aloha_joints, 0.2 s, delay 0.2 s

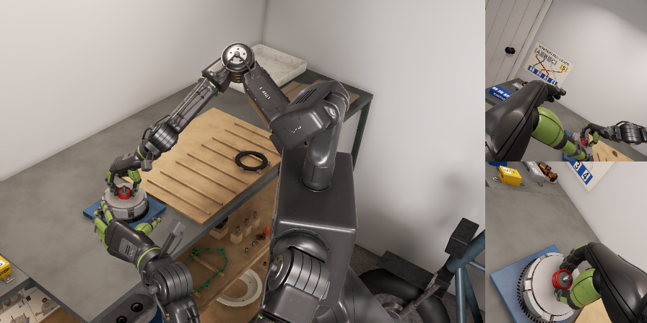R joints -53 139 36 112 60 -41 85, 526 -222 85, 3 0 -100, 100 0 3, 30, tips 14 23 124, 24 68 125, 7 68 125, -10 43 56, -22 42 51. L joints 23 46 -3 140 65 -50 80, 408 108 304, 16 -96 -24, -97 -10 -24, 96, tips 15 12 123, 21 -106 124, 4 -106 125, -13 -107 122, -28 -104 102. Torso joints 381. Base. Camera 135 987 1107, 4 -81 -58, -99 -11 9
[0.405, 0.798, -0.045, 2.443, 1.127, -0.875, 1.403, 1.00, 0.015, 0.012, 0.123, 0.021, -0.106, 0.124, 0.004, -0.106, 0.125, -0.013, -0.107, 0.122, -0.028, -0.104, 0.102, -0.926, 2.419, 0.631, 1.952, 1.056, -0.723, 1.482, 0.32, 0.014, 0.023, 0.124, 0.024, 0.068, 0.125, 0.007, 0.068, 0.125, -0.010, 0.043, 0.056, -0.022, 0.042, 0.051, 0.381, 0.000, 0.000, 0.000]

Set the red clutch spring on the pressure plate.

[0.405, 0.798, -0.044, 2.443, 1.127, -0.875, 1.403, 1.00, 0.015, 0.012, 0.123, 0.021, -0.106, 0.124, 0.004, -0.106, 0.125, -0.013, -0.107, 0.122, -0.028, -0.104, 0.102, -0.927, 2.419, 0.631, 1.953, 1.053, -0.724, 1.484, 0.36, 0.014, 0.019, 0.124, 0.024, 0.071, 0.125, 0.007, 0.071, 0.125, -0.010, 0.043, 0.056, -0.021, 0.041, 0.051, 0.381, 0.000, 0.000, 0.000]
